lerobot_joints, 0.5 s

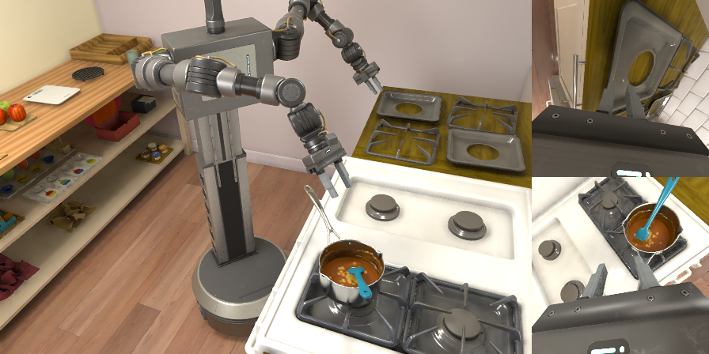R joints 106 -12 -115 54 -51 -2 -36, 737 85 1262, 61 20 -77, 31 -95 0, 50. L joints 77 147 -120 114 -13 -8 4, 39 731 1107, 44 44 -79, 55 56 62, 20. Torso joints 940. Base. Camera 1503 -438 1988, -75 30 -60, 41 91 -5
{"right_j1.pos": 106.4, "right_j2.pos": -11.7, "right_j3.pos": -114.9, "right_j4.pos": 54.2, "right_j5.pos": -50.7, "right_j6.pos": -2.3, "right_j7.pos": -35.7, "right_grip.pos": 45, "left_j1.pos": 76.7, "left_j2.pos": 146.5, "left_j3.pos": -120.3, "left_j4.pos": 114.4, "left_j5.pos": -12.9, "left_j6.pos": -8.4, "left_j7.pos": 4.1, "left_grip.pos": 18, "t1.pos": 940.1, "forward.pos": 0.0, "left.pos": 0.0, "turn_left.pos": 0.0}

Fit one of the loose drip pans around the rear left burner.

{"right_j1.pos": 106.4, "right_j2.pos": -11.9, "right_j3.pos": -115.0, "right_j4.pos": 53.7, "right_j5.pos": -50.8, "right_j6.pos": -2.0, "right_j7.pos": -35.8, "right_grip.pos": 45, "left_j1.pos": 76.3, "left_j2.pos": 143.1, "left_j3.pos": -124.3, "left_j4.pos": 112.2, "left_j5.pos": -8.4, "left_j6.pos": -8.8, "left_j7.pos": 4.2, "left_grip.pos": 18, "t1.pos": 938.8, "forward.pos": -0.1, "left.pos": 0.0, "turn_left.pos": 0.0}
